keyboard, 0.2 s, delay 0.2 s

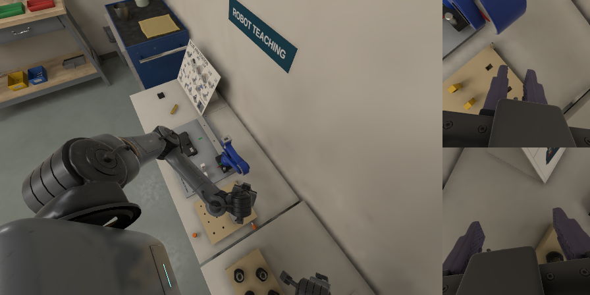R 316 719 -152, 47 86 -18, -36 0 -93, 94. L 108 788 219, 20 85 49, 93 -2 -36, 24. Base. Head 61 61. Camera 1693, 0 88 48, 100 0 0

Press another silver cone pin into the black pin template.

L> d12 f9 w17 i2 q11 l3
